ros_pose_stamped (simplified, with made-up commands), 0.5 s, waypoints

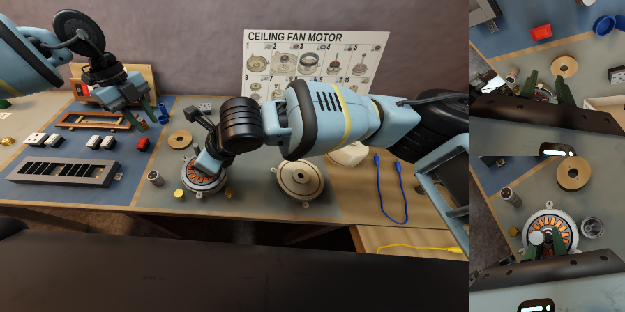R 418 108 892, 16 50 -85, 95 -31 0, 21. L 515 276 936, -12 -22 -97, 88 -47 0, 36. Base. Camera 199 4 1252, 57 4 -82, 6 -100 0
right_pose: {position: {x: 0.4184, y: 0.1082, z: 0.8916}, orientation: {x: -0.779, y: -0.565, z: -0.220, w: 0.160}}
right_gripper: {position: 0.0209}
left_pose: {position: {x: 0.5146, y: 0.2762, z: 0.9362}, orientation: {x: 0.851, y: 0.511, z: -0.107, w: 0.062}}
left_gripper: {position: 0.0361}
base: {forward: 0.0000, left: 0.0000, turn_left: 0.000}

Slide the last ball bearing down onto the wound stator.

right_pose: {position: {x: 0.4103, y: 0.0819, z: 0.9450}, orientation: {x: -0.782, y: -0.566, z: -0.211, w: 0.155}}
left_pose: {position: {x: 0.5222, y: 0.2388, z: 0.9346}, orientation: {x: 0.850, y: 0.510, z: -0.116, w: 0.068}}
left_gripper: {position: 0.0601}
base: {forward: 0.0000, left: 0.0001, turn_left: 0.000}
